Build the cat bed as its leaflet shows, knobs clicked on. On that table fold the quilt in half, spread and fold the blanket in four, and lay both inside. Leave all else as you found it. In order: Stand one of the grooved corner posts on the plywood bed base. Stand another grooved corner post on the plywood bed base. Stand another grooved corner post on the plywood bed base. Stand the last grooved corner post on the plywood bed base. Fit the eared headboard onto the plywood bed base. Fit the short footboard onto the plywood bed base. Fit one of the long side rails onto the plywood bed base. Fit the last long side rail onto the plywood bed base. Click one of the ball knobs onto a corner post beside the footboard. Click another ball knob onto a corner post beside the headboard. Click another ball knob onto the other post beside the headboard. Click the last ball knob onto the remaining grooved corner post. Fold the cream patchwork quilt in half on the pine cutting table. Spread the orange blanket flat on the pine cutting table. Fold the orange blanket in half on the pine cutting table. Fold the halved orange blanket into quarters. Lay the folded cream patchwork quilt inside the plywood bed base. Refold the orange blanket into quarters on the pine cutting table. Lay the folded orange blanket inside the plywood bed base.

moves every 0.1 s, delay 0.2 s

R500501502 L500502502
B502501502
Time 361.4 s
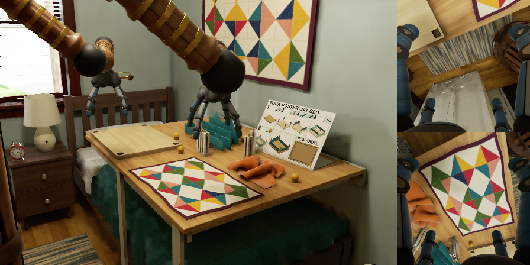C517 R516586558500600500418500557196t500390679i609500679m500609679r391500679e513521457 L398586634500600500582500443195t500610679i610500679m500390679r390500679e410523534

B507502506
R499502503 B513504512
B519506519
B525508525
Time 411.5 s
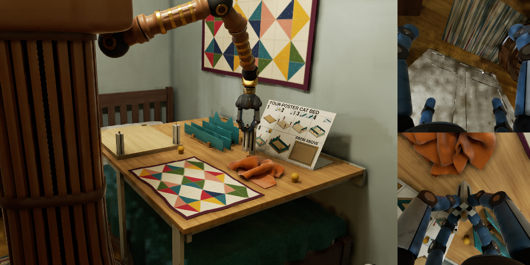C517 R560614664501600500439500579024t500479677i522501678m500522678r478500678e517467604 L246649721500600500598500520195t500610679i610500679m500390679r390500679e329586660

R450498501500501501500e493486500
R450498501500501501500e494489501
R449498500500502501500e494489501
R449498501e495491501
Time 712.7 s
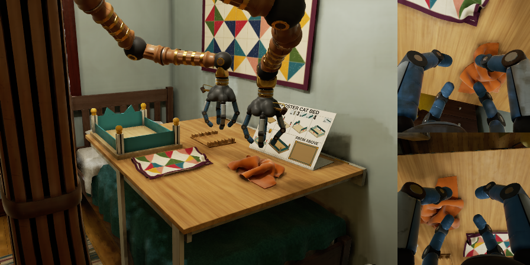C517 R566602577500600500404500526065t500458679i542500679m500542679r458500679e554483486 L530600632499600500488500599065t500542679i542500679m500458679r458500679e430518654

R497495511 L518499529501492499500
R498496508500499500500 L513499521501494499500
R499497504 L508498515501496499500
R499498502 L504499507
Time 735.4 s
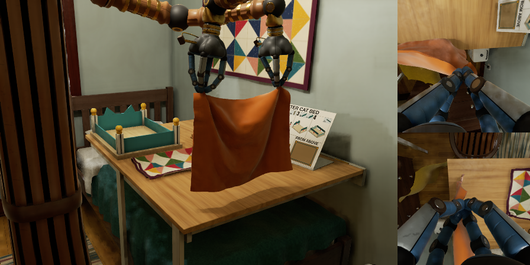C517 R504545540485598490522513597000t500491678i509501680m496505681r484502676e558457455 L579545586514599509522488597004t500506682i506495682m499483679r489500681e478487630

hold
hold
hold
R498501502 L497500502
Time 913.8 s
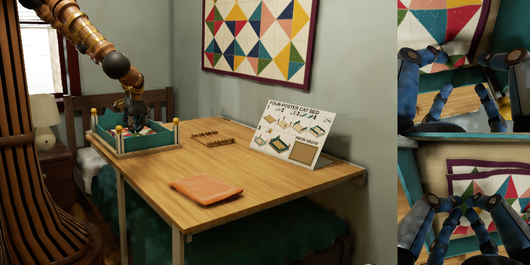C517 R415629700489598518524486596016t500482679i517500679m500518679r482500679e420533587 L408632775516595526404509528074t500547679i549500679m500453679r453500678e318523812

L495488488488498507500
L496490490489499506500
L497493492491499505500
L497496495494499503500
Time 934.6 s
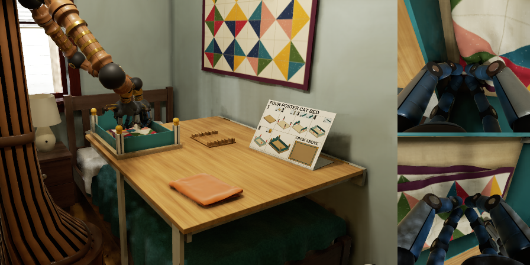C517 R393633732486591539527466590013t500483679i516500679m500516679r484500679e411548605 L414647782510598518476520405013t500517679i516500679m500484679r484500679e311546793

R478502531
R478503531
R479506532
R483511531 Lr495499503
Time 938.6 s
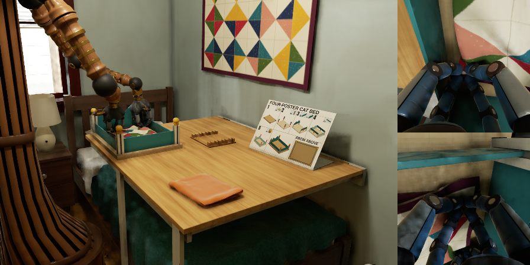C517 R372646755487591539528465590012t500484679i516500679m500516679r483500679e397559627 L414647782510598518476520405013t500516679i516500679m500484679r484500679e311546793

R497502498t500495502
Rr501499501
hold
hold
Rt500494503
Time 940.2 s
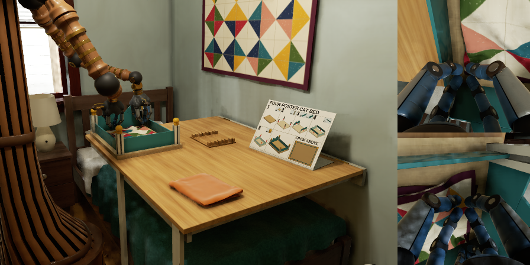C517 R374636750487592537527467590015t500481680i516500679m500516679r484500679e402557622 L415636779511598517477519405015t500518680i516500679m500484679r480500681e310545796

R520484471495498501500e523482484 L506484488497499500500
R520485471495499501500e521482483 L507485486496500500500
R520487471495499501500e518483483 L508487486496500499500
R521488471495499500500e517483483 L509488484496500499500
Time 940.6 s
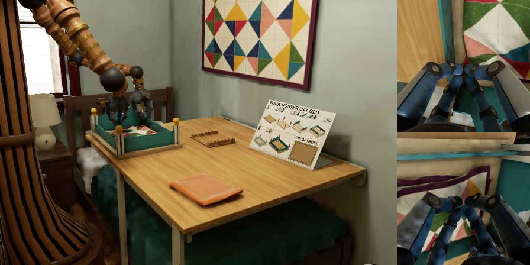C517 R384627735485594530526475593013t500483679i516500679m500516679r484500679e412548611 L418628773511599511478513403013t500517679i516500679m500484679r484500679e312543796

R521490471496499499500 L510489482496500498500
R522493471496499498500 L511490480496500497500
R523494471496500498500 L511493478496500497500
R523495471495500498500 L512495478495500497500e509500495
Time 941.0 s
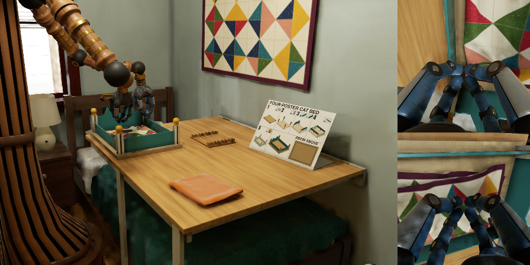C517 R393621722485596524525480595013t500483679i516500679m500516679r484500679e417541601 L423622766513599505478508403013t500517679i516500679m500484679r484500679e315544794

R523496471495500498500 L512496477495500496500e509500496
R522496472496500498500 L511495478496500496500
R519496475497500498500 L510496480496500497500
R515496479497500498500 L508497484496500498500
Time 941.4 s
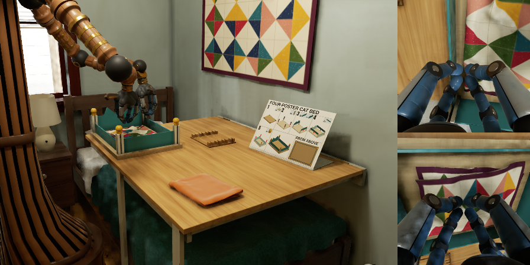C517 R403619709488598518524485596013t500483679i516500679m500516679r484500679e421535592 L428619756518598498479502402013t500517679i516500679m500484679r484500679e318545792

R511498485497500498500 L505498489497500498500
R507499491 L503499493
R502500496 L501500497
hold
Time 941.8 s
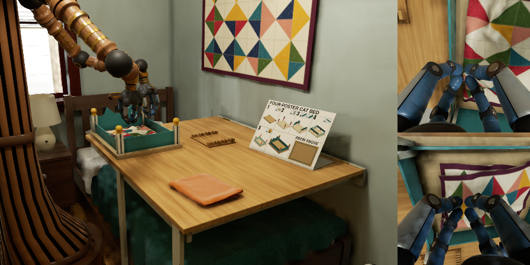C517 R410617700491598515524488596013t500483679i516500679m500516679r484500679e422531587 L432618749520598493479498402013t500517679i516500679m500484679r484500679e320545789

hold
hold
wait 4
R498503501 L501502497500500499500
R499506502 L503504493500500498500
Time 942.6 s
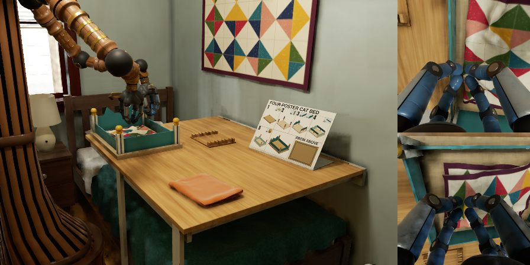C517 R410617700491598514524488596013t500483679i516500679m500516679r484500679e422531587 L432618748521598493479498402013t500517679i516500679m500484679r484500679e320545789

R500509503501500501500 L505507488500500498500e507499496
R500512503502500501500 L507509484500500497500e509499494
R500514503503500501500 L510511480500500497500
R500516504503500501500 L511513478500499496500
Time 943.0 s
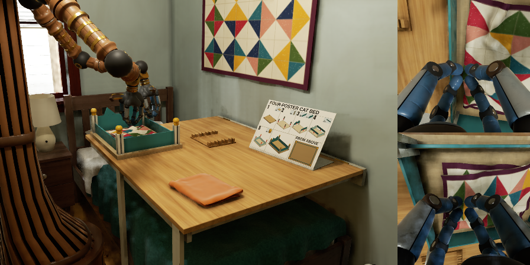C517 R410621701489598516524487596013t500483679i516500679m500516679r484500679e421532588 L435620743524597493479498402013t500517679i516500679m500484679r484500679e322546787

R500516504503500501500 L511513477500499495500
R500516504502500501500 L511514479501500495500
R500517504502500501500 L511516480501500496500e512501489
R500519505502500501500 L510518481500500496500e512501489
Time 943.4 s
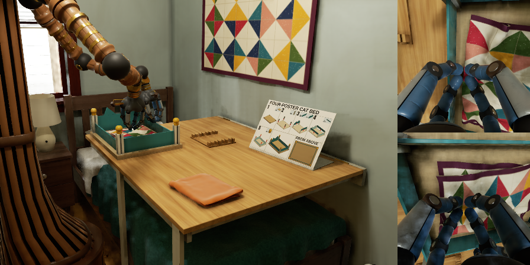C517 R411628703487597519524484596013t500483679i516500679m500516679r484500679e419534588 L441626733529596494479500402013t500517679i516500679m500484679r484500679e325548780

R500521504502500501500 L509520484e511501487
R500521504501500500500 L507523486e512501487
R500519503 L505522489e511500488
R500517502 L504520493e509500490
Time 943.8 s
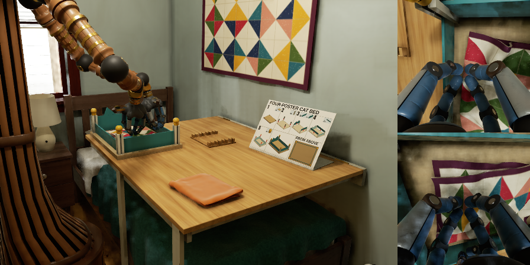C517 R412637705486597522524482595013t500483679i516500679m500516679r484500679e417538590 L446635726532595494479501402013t500517679i516500679m500484679r484500679e331549774

R500513502 L503515496e507499493
R499509502 L501511497e505500496
L499505498e503499498
R499501500
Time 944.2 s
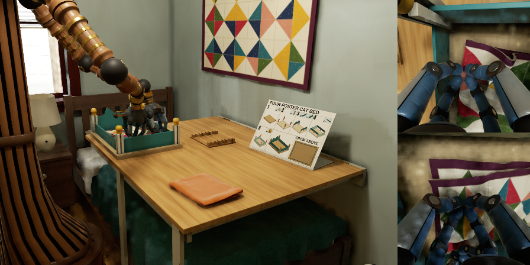C517 R412643705486597522524482595013t500483679i516500679m500516679r484500679e416540593 L448642723532595494479501402013t500517679i516500679m500484679r484500679e333549770

hold
hold
R499503500 L499504500
R499507500 L499507500
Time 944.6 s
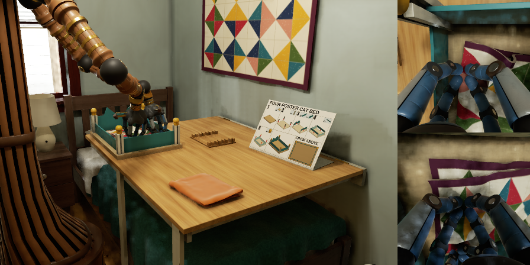C517 R412643705486597522524482595013t500483679i516500679m500516679r484500679e415540593 L447642723532594494479501402013t500517679i516500679m500484679r484500679e333549770

R498508501 L499508500
R498507501 L499508501
R499504500
L498501500
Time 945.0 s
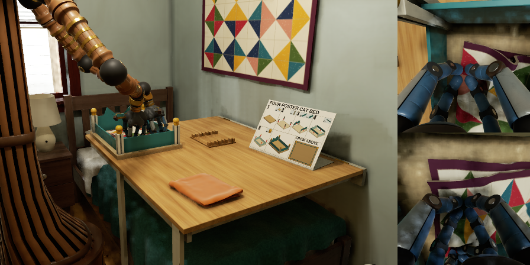C517 R412646706486597522524482595013t500484679i516500679m500516679r484500679e415541593 L448646723532595494479501402013t500517679i516500679m500484679r484500679e334550768

L498501500
hold
hold
R499502500 L499501500r498500501
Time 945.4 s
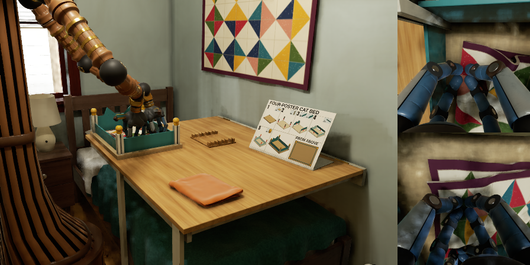C517 R412646705486597522524482595013t500484679i516500679m500516679r484500679e415541593 L447646723532594494479501402013t500517679i516500679m500484679r485500678e333550768

L499502500
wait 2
R499502500
L499502500
R498502500 Lr497500501
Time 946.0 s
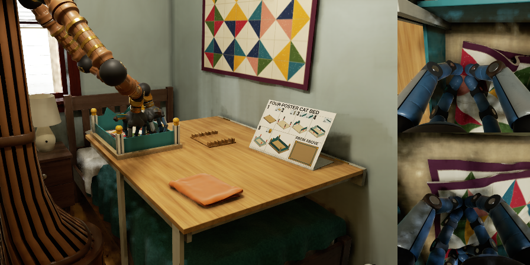C517 R412646705486597522524482595013t500484679i516500679m500516679r484500679e415541593 L447646723532594494479501402013t500517679i516500679m500484679r485500678e334550768

Rr499499501 Lr497500502
hold
Rt500499500
L499502501r496500502
R499502501r498499500 L499503501
R499503501
L499503500
Rr498498501
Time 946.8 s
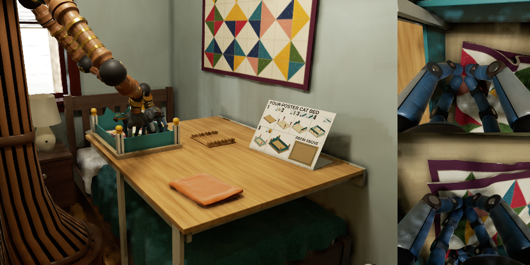C517 R412646705486597522524482595013t500484678i516500679m500516679r484500679e415541594 L447647723532594494479501402013t500516679i516500679m500484679r485500678e334550768

Lr495500503
Rt500499501
Lr494501503
L499503501
L499504501
Lr493501503
Rr498499502
Lr492500504
hold
Lt500500501r492500504
R499503500r497499501 Lr491500504
R499504500
hold
Rt500498501 Lr491500505
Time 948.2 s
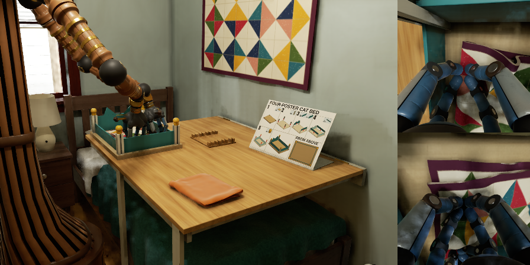C517 R412647705486597522524482595012t500484679i516500679m500516679r484500679e415541594 L448647723532594494479501402013t500516679i516500679m500484679r485500678e334550768

hold
Lr490500505
R498503500 Lt500500499
R497503499r496498502
R495503498
R493503497 Lr489500505
R493503497t500497502
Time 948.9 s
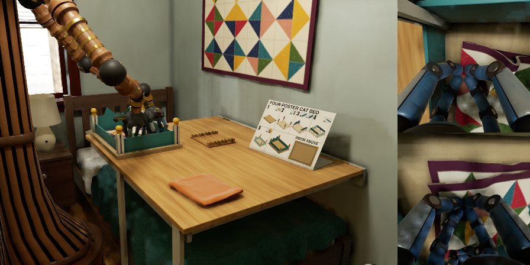C517 R412647705487597522524482595012t500485678i516500679m500516679r484500679e414541593 L448647723532595494479501402012t500516678i516500679m500484679r485500678e334550768

R493503496
R493503496r498497501
R493503496t500496502 Lr488499505
R492503496
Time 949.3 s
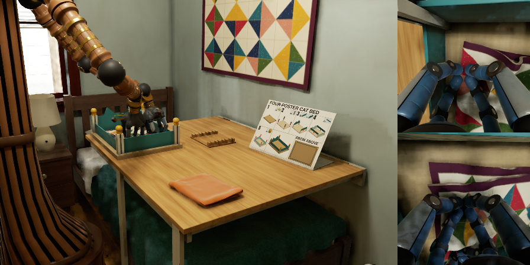C517 R410647704487597522524482595012t500485679i516500679m500516679r482501679e413541592 L448647723532595494479501402012t500516678i516500679m500484679r485500678e334550768

R492503497r499496501
R492503497
R492503496r501495500
R492504496
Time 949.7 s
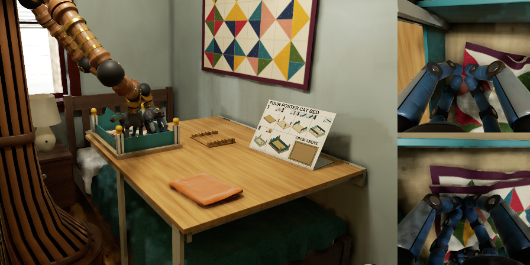C517 R408646703487597522524481595013t500484679i516500679m500516679r481502680e413541590 L448647723532595494479501402012t500516678i516500679m500484679r484500679e334550768

R492504496t500496501r502494499 Lt500500501
R492503496r502494499 Lr488499505
hold
hold
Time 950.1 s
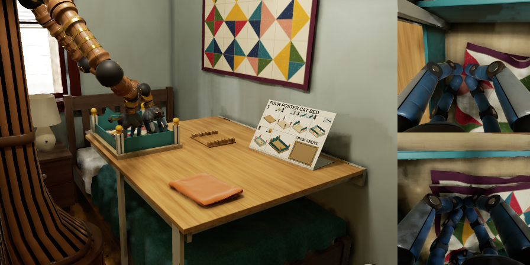C517 R406646701487597522524481595013t500483679i516500679m500516679r483500679e412541589 L448647723532595494479500402012t500516679i516500679m500484679r484500679e334550768

hold
R498496500t500497502 L498498500r488498506
R498489500 L497490501
R500480501 L496482503r491498504e497497511
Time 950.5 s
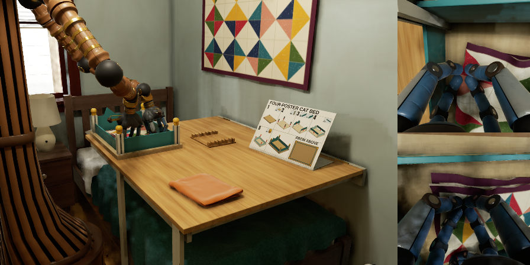C517 R405646701487597522524482595015t500482679i516500679m500516679r484497679e412541589 L447646723532595494479500402012t500516679i516500679m500484679r481500680e334550768

R502473502t500502499r500503500 L494476505e496495514
R502474503499500499500t500503499r500504500 L492475510503505502500r506501497
R502479504497500499500t500503499 L490477515506510505500r510501496
R502481504496500499500 L488479518507513507500r509501496
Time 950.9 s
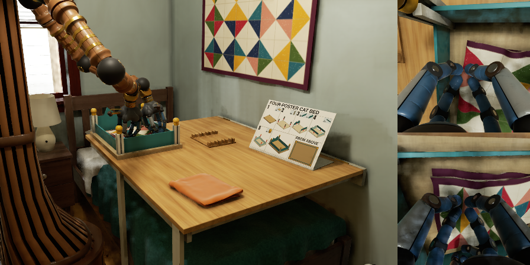C517 R406636702487597522524482595015t500482680i516500679m500516679r484497679e414539587 L446638724532595494478501402012t500516679i516500679m500484679r473499684e331550772

R504481503497500498500 L486480521507514508500
R503481503497500498500 L485479522507513508500e509480523
R503481504496500498500 L485478522507513507500r501500499e509479523
R503480505496500498500 L484479521507514507500e508480521
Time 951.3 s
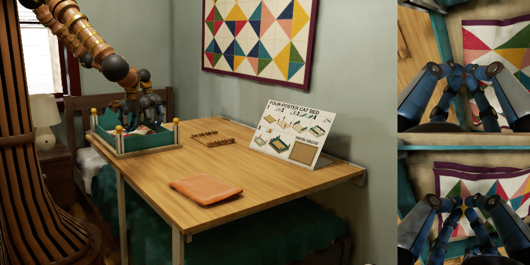C517 R408627703489598517524486596013t500484679i516500679m500516679r484500679e418536589 L441628733523597499459509409013t500516679i516500679m500484679r483500680e333544779

R505481505497500498500e514490512 L482480521507514508500e506480519
R505484504498500498500 L482483518505514507500e503482518
R504486504498500498500 L483485515503515505500
R504488504498500499500 L482487513502516504500
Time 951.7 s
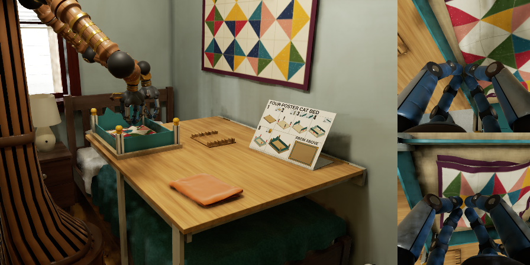C517 R411618705492599512524490597013t500484679i516500679m500516679r484500679e424532594 L433618743513599506438513423013t500516679i516500679m500484679r483500679e334535791

R504489504498500499500 L481488512500517503500
R504489504498500499500 L482489511500517503500
R508487505498501499500 L479491508500518502500e490486520
R509487506498501501500 L478492507502519500500
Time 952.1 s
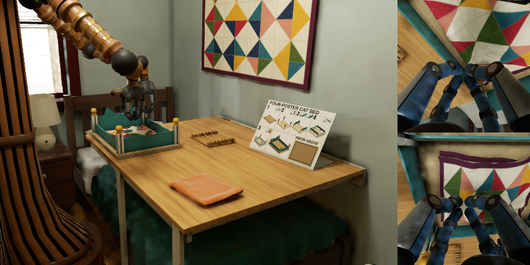C517 R412613706496600509522492597013t500484679i516500679m500516679r484500679e427530597 L426612749508600503421508439013t500516679i516500679m500484679r483500679e331530799

R506488505497501502500 L479491509503519499500
R505489504498500500500 L481489510501518501500
R505490504498500499500 L481489510500517502500
R505490504498500499500 L481489510501517502500
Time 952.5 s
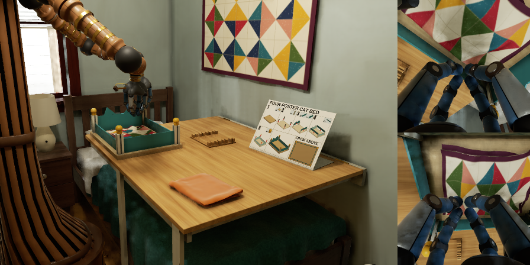C517 R416607708495600507523495597013t500484679i516500679m500516679r484500679e429528600 L418608752508600502409508460013t500516679i516500679m500484679r483500679e326527806

R505490504498500499500 L481489509500517502500e494481516
R505490504498500499500 L482489509500516503500
R505490504498500499500 L482489510500516503500
R505489504 L481490509500516503500
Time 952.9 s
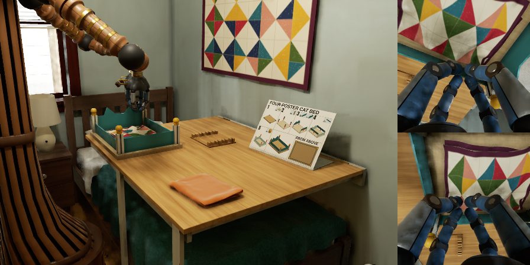C517 R419602710497600503523498597013t500484679i516500679m500516679r484500679e432525604 L409602757505600501401506488013t500516679i516500679m500484679r483500679e320518815

R505489504499500499500 L482490510500516503500
R504491503498500499500 L483491508500514503500
R504493502498500499500 L485492507500512502500
R503494502 L489494505500510502500
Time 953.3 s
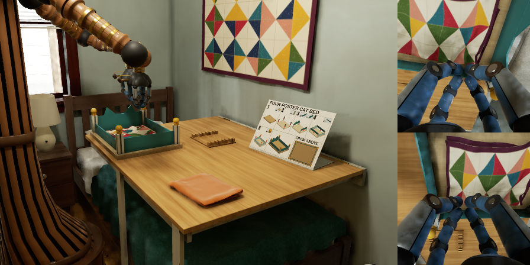C517 R422597712498600501523499597013t500484679i516500679m500516679r484500679e434523607 L402598761502600500401502510013t500516679i516500679m500484679r483500679e317513819

R502496502500500499500 L493496503500506501500e501489506
L496498501500503501500
hold
R499500499
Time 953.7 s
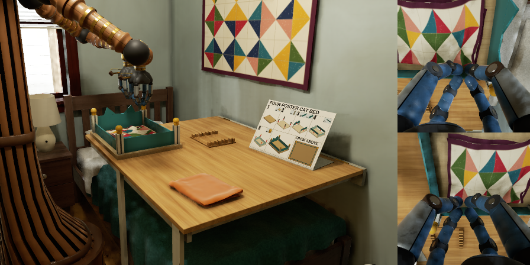C517 R423595713499600500523500597013t500484679i516500679m500516679r484500679e436522609 L398595763500600500403500523013t500516679i516500679m500484679r483500679e314508823

L499501499
hold
hold
R499501499
R500501498
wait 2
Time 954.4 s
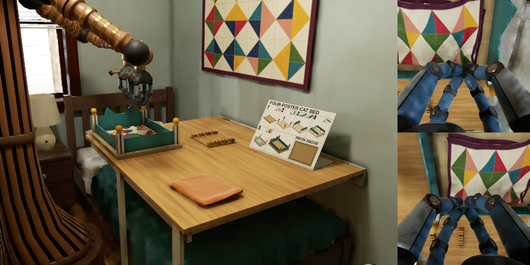C517 R423595712499600500523500597013t500484679i516500679m500516679r484500679e436522609 L398595763500600500403500523013t500516679i516500679m500484679r483500679e315508823

hold
B500498500
B500494500
B500487500
B500480500
